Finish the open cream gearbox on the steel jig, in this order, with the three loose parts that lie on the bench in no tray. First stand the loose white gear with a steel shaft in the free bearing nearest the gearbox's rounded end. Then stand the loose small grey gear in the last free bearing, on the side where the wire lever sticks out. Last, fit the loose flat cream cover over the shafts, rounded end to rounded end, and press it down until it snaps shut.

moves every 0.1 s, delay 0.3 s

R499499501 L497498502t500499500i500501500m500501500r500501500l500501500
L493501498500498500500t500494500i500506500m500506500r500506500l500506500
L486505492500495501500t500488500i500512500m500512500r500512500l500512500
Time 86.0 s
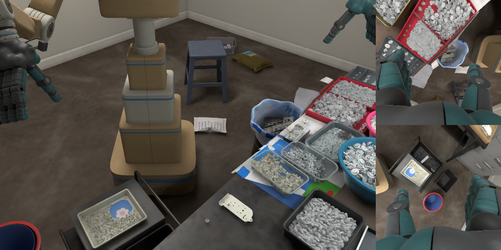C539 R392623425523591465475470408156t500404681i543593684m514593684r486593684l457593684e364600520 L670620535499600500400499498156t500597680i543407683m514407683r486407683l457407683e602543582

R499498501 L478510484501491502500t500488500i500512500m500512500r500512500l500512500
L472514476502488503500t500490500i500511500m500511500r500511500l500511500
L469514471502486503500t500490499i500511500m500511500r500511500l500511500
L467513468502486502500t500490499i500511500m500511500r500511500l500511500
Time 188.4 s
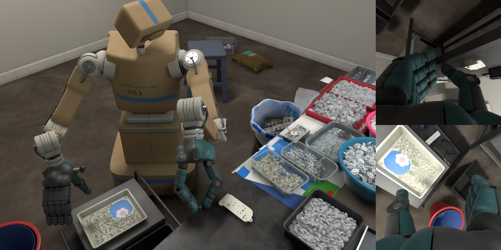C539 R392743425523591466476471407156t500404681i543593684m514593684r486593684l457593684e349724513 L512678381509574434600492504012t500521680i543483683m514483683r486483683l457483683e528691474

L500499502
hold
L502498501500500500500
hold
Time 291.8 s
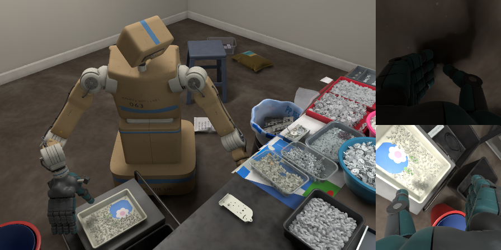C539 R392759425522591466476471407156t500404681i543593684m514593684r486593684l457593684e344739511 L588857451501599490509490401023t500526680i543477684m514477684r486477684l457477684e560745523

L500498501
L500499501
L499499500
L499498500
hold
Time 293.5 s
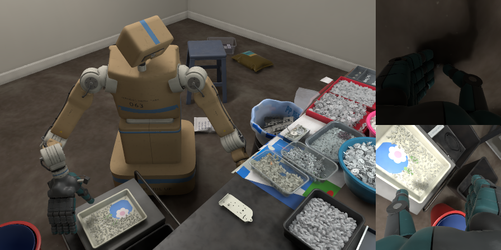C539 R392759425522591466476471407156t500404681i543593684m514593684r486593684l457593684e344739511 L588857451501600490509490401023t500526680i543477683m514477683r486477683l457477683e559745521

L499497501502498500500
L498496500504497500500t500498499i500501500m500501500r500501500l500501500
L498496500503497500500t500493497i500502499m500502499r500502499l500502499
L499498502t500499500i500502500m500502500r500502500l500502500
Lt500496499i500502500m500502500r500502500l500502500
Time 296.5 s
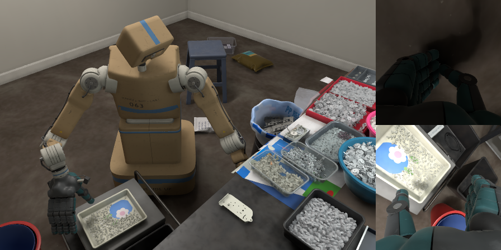C539 R392759425522591466476471407156t500404681i543593684m514593684r486593684l457593684e344739511 L588858452501600494512494401000t500513680i543491683m514491683r486491683l457491683e558745518

Li500501500m500501500r500501500l500501500
hold
hold
L499496501
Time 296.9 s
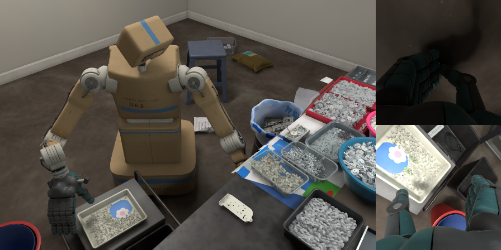C539 R392759425522591466476471407156t500404681i543593684m514593684r486593684l457593684e344739511 L588858452501600494512494401000t500513680i543491683m514491683r486491683l457491683e558745518

L499495501t500499500
L500494501
L500494500
hold
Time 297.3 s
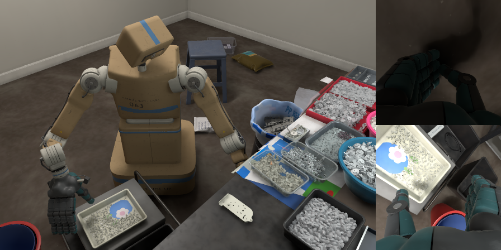C539 R392759425522591466476471407156t500404681i543593684m514593684r486593684l457593684e344739511 L588857452501600494512494401000t500512680i543492683m514492683r486492683l457492683e559745519

hold
L500492500
L499488500
L500491501i500501500m500501500r500501500l500501500
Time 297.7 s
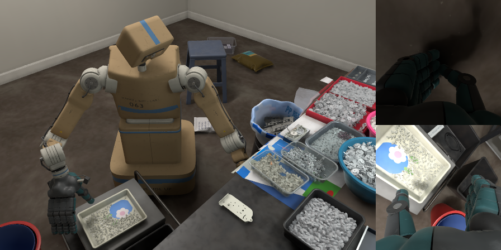C539 R392759425522591466476471407156t500404681i543593684m514593684r486593684l457593684e344739511 L588856452501600494512494401000t500512680i543492683m514492683r486492683l457492683e559745520

L500496501
hold
Lt500498500
hold
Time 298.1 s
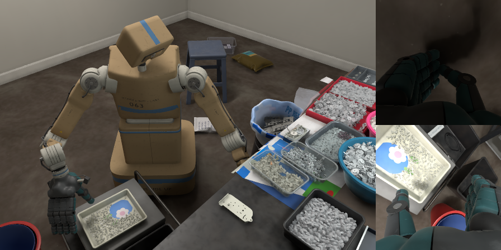C539 R392759425522591466476471407156t500404681i543593684m514593684r486593684l457593684e344739511 L588854452501600494512494401000t500512680i543492683m514492683r486492683l457492683e561745522

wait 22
Lt500501500i500498500m500498500r500498500l500498500
Lt500507500i500492500m500492500r500492500l500492500
Lt500512500i500488500m500488500r500488500l500488500
Lt500512500i500489500m500489500r500489500l500489500
hold
hold
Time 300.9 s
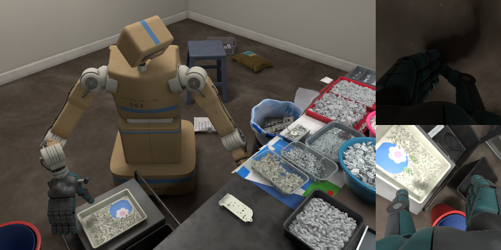C539 R392759425522591466476471407156t500404681i543593684m514593684r486593684l457593684e344739511 L588854452501600494512494401000t500512681i543491684m514491684r486491684l457491684e561745522

hold
hold
hold
hold
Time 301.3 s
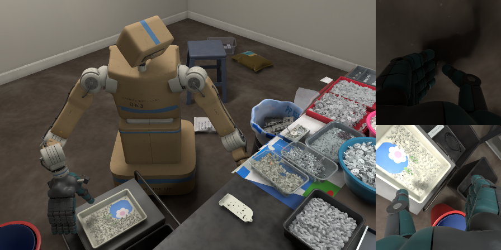C539 R392759425522591466476471407156t500404681i543593684m514593684r486593684l457593684e344739511 L588854452501600494512494401019t500524681i543479684m514479684r486479684l457479684e561745522

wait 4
L503493501500500499500t500498500i500501500m500501500r500501500l500501500
L506489501500504498500t500497499
L505491501500523497500
L501496501501542497500t500499500i500501500m500501500r500501500l500501500
L500498501502551497500
L499497500502552497500
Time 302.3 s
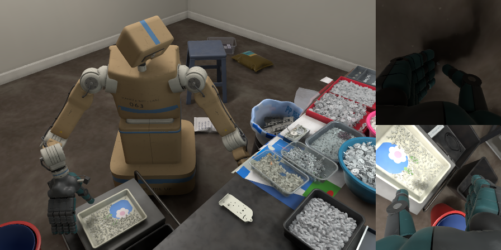C539 R392759425522591466476471407156t500404681i543593684m514593684r486593684l457593684e344739511 L589852452502600494510494401018t500524681i543480684m514480684r486480684l457480684e562744523

L500497500501553497500
L500498501501554497500
L500498501502552497500
L499497500502552497500
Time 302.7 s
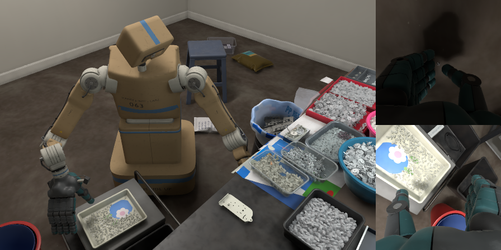C539 R392759425522591466476471407156t500404681i543593684m514593684r486593684l457593684e344739511 L590852452503600495443497418017t500523680i543480684m514480684r486480684l457480684e562744523

L499497500501553497500
L500497501501553497500
L500497501502552497500
L500497500502552497500
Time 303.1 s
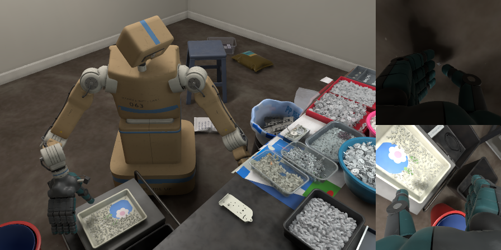C539 R392759425522591466476471407156t500404681i543593684m514593684r486593684l457593684e344739511 L590852452503600494401502485017t500523681i543480684m514480684r486480684l457480684e562744523

L500498501502552497500
L501498501501549497500
L507500501501531498500
L513502502
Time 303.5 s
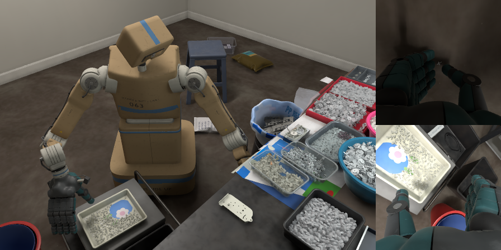C539 R392759425522591466476471407156t500404681i543593684m514593684r486593684l457593684e344739511 L590852452503600494421506561017t500523681i543480684m514480684r486480684l457480684e562744524

L510500501500501500500
L504498501
hold
hold
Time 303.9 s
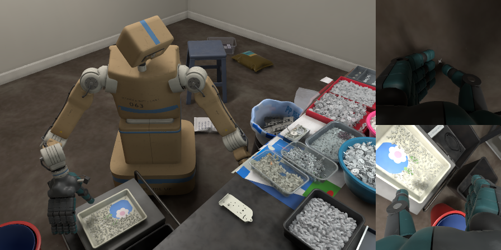C539 R392759425522591466476471407156t500404681i543593684m514593684r486593684l457593684e344739511 L593853452503600495458506591017t500523681i543480684m514480684r486480684l457480684e562743521

hold
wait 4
L498501500t500495500i500505500m500505500r500505500l500505500
L497506499t500498500i500501500m500501500r500501500l500501500
L497507499t500498500i500502500m500502500r500502500l500502500
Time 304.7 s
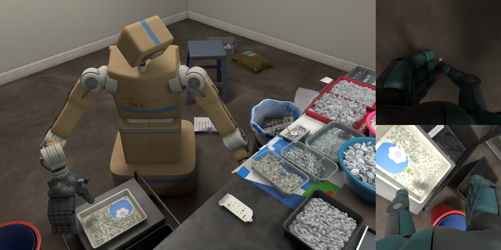C539 R392759425522591466476471407156t500404681i543593684m514593684r486593684l457593684e344739511 L594853452503600494458506590017t500523681i543480684m514480684r486480684l457480684e562743520

L498505499t500498500i500501500m500501500r500501500l500501500
Lt500498500
hold
Lt500498500i500501500m500501500r500501500l500501500
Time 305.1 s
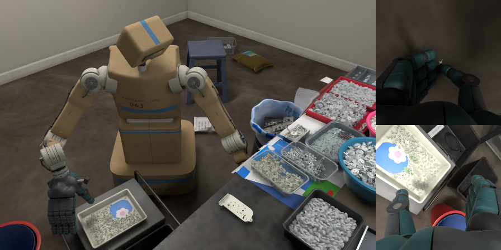C539 R392759425522591466476471407156t500404681i543593684m514593684r486593684l457593684e344739511 L593857452503600495458506590012t500521681i543483684m514483684r486483684l457483684e560743517

L499497502
Li500501500m500501500r500501500l500501500
hold
hold
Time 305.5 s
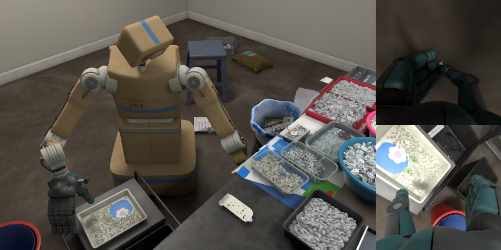C539 R392759425522591466476471407156t500404681i543593684m514593684r486593684l457593684e344739511 L593857451503600494458506590009t500519680i543484684m514484684r486484684l457484684e559743515

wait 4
L500497501
hold
L499497501
hold
hold
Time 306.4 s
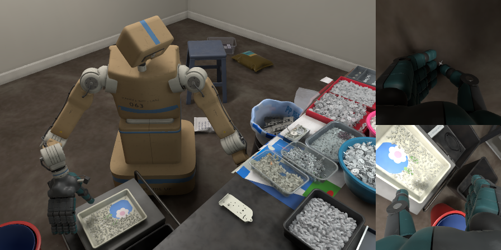C539 R392759425522591466476471407156t500404681i543593684m514593684r486593684l457593684e344739511 L593857452503600494458506590007t500518680i543485684m514485684r486485684l457485684e559743515

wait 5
L499498501
hold
hold
Lt500501500
L499499501
hold
hold
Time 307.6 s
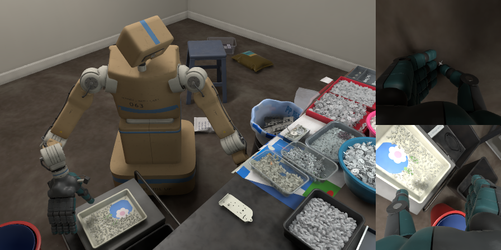C539 R392759425522591466476471407156t500404681i543593684m514593684r486593684l457593684e344739511 L593858452503600494458506590007t500518680i543485684m514485684r486485684l457485684e559742515

L499497501
L499496501
hold
L499496501
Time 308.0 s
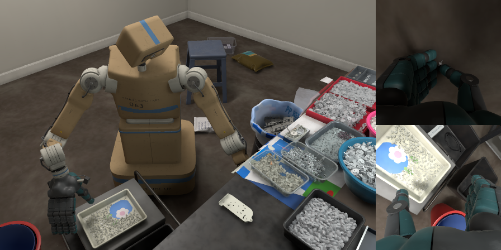C539 R392759425522591466476471407156t500404681i543593684m514593684r486593684l457593684e344739511 L593858452503600495458506590007t500517680i543485684m514485684r486485684l457485684e559742514

hold
hold
Lt500498500i500503500m500503500r500503500l500503500
Lt500495500i500505500m500505500r500505500l500505500
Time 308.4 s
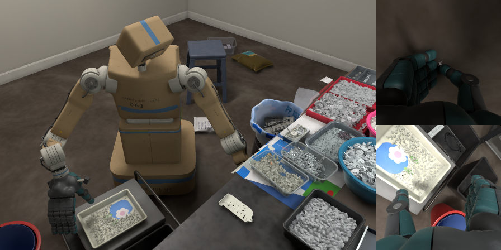C539 R392759425522591466476471407156t500404681i543593684m514593684r486593684l457593684e344739511 L592857452503600494458506590007t500518680i543485684m514485684r486485684l457485684e559743516

Li500505500m500505500r500505500l500505500
Lt500495500i500505500m500505500r500505500l500505500
Lt500495500i500504500m500504500r500504500l500504500
Lt500498500i500501500m500501500r500501500l500501500
Lt500498500i500501500m500501500r500501500l500501500
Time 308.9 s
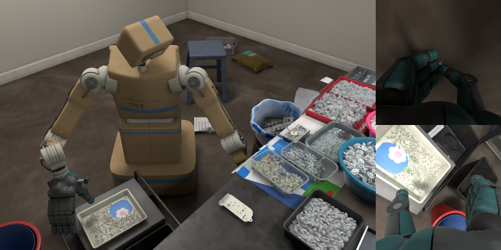C539 R392759425522591466476471407156t500404681i543593684m514593684r486593684l457593684e344739511 L593857452503600494458506590001t500515680i543489684m514489684r486489684l457489684e559743516

hold
hold
Li500501500m500501500r500501500l500501500
hold
hold
Lt500498499
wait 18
L498496501500501500500
L497496501501503500500
L495497502
L493497502501501501500
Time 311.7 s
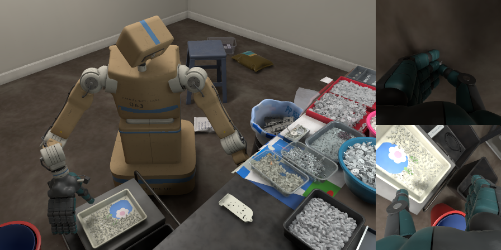C539 R392759425522591466476471407156t500404681i543593684m514593684r486593684l457593684e344739511 L593857452503600494458506590000t500511680i543492684m514492684r486492684l457492684e559743516

L492497503502500501500
L491497501502500501500i500501499m500501499r500501499l500501499
L490497502503500501500
L490497503503500501500
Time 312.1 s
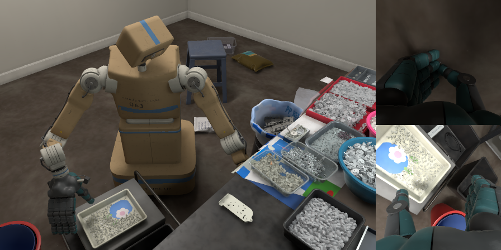C539 R392759425522591466476471407156t500404681i543593684m514593684r486593684l457593684e344739511 L591857452502600496460505592000t500511680i543492684m514492684r486492684l457492684e559743516

L489498503502500501500i500501500m500501500r500501500l500501500
L489498503502500501500
L490497502503500501500
L491497502503500501500
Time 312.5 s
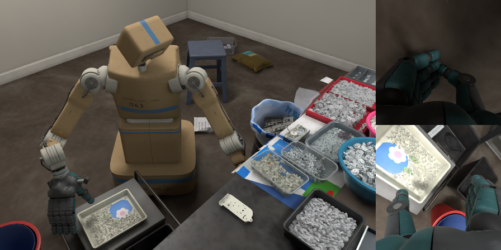C539 R392759425522591466476471407156t500404681i543593684m514593684r486593684l457593684e344739511 L587857453500600500460500592000t500511680i543493683m514493683r486493683l457493683e557744515

L492497502
L493497502501500501500
hold
L497497501
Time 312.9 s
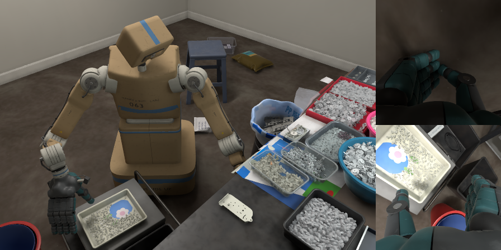C539 R392759425522591466476471407156t500404681i543593684m514593684r486593684l457593684e344739511 L583858453499600504461496592000t500511680i543493684m514493684r486493684l457493684e556744514

L498497501501499500500
hold
L499497500500500500500
hold
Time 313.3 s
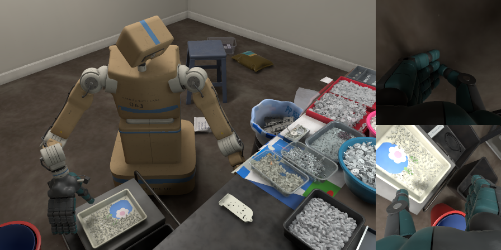C539 R392759425522591466476471407156t500404681i543593684m514593684r486593684l457593684e344739511 L581858454498600505461495592000t500511680i543493684m514493684r486493684l457493684e555745514

hold
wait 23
L500489501
L499482501
L500480502
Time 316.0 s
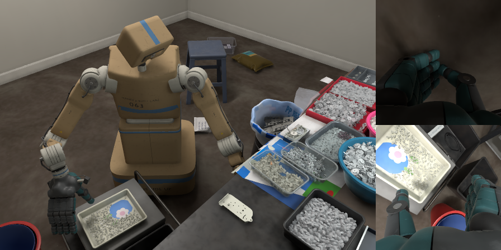C539 R392759425522591466476471407156t500404681i543593684m514593684r486593684l457593684e344739511 L581858454498600506460494591000t500511680i543493684m514493684r486493684l457493684e555744513

L500482501
L500488501
hold
hold
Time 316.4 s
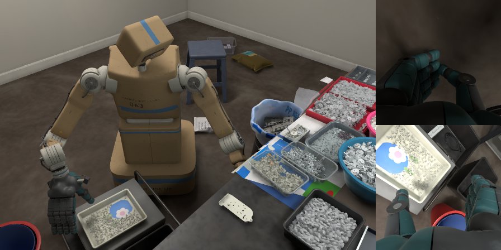C539 R392759425522591466476471407156t500404681i543593684m514593684r486593684l457593684e344739511 L580852454498600505460495592000t500511680i543493684m514493684r486493684l457493684e558745519

hold
hold
hold
hold
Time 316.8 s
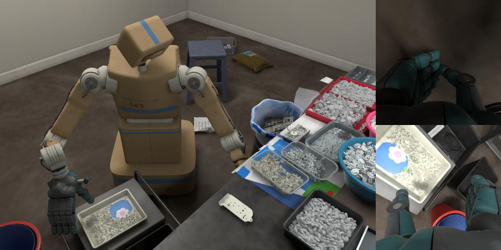C539 R392759425522591466476471407156t500404681i543593684m514593684r486593684l457593684e344739511 L580850454498600506460494591000t500511680i543493684m514493684r486493684l457493684e559745521

L500497500
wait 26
L502498500499500500500
L511496499497499499500t500501500i500498500m500498500r500498500l500498500
L520495498494499497500t500510500i500490500m500490500r500490500l500490500
L523494497493499497500t500518500i500481500m500483500r500483500l500481500
L521495497494498497500t500519500i500481500l500481500
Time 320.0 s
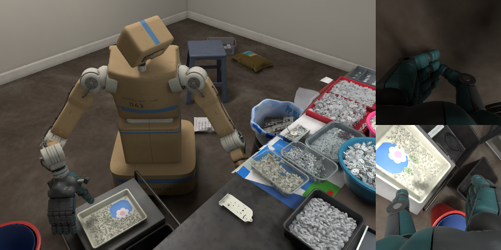C539 R392759425522591466476471407156t500404681i543593684m514593684r486593684l457593684e344739511 L581850453498600505460495592000t500511680i543493684m514493684r486493684l457493684e559745520

L513496499496499498500m500487500r500487500
hold
Li500497500l500497500
hold
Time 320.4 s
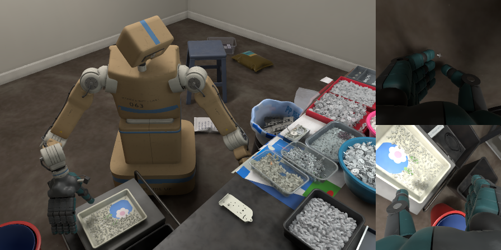C539 R392759425522591466476471407156t500404681i543593684m514593684r486593684l457593684e344739511 L590849452502600496458504591020t500524680i543478684m514478684r486478684l457478684e563743523

hold
hold
hold
hold
hold
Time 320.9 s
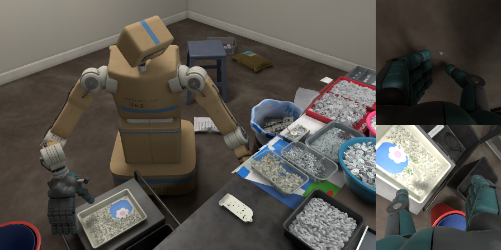C539 R392759425522591466476471407156t500404681i543593684m514593684r486593684l457593684e344739511 L591849452502600495458505591035t500532680i543471684m514471684r486471684l457471684e564743524

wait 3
L492498498500500502500t500495500i500506500m500506500r500506500l500506500
L483499496501500504500
L479500495501500504500
L481500496501497504500t500495500i500505500m500505500r500505500l500505500
L488499498501480504500t500495500i500504500m500504500r500504500l500504500
L496497499501463503500
L500497500501456502500t500498500
